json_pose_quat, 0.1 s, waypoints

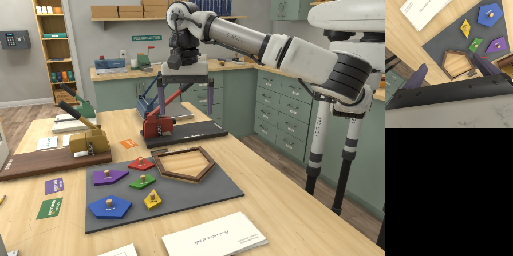R 758 -145 266, 1 0 -100, 84 -54 1, 110. Base. Camera 1099 435 477, -49 -79 -36, -85 53 -2
{"arm": {"position": [0.758, -0.145, 0.266], "rotation": [0.002, 0.879, 0.477, 0.003], "gripper": 0.110}, "base": [0.000, 0.000, 0.000]}

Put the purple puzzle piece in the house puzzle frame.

{"arm": {"position": [0.757, -0.145, 0.267], "rotation": [0.003, 0.881, 0.474, 0.004]}, "base": [0.067, -0.068, -0.098]}
